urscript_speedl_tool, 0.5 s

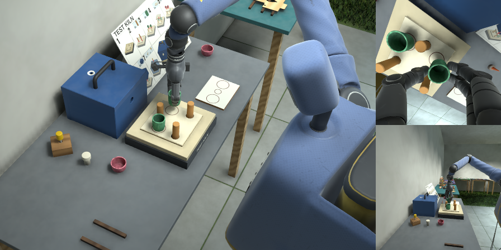R 7 1221 1292, 0 100 1, -5 -1 100, 38, tips 0 -32 176, 15 29 178, -15 29 178. Base. Camera 2164, 3 73 68, 100 -5 0

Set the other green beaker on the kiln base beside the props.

speedl(in_tool([0.013, -0.016, 0.012, 0.00, 0.00, -0.08]), a=5)
rq_move(215)
set_thumb([0.000, 0.000, 0.000])
set_index([0.000, 0.000, 0.000])
set_middle([0.000, 0.000, 0.000])
set_base([0.000, 0.000, 0.000])
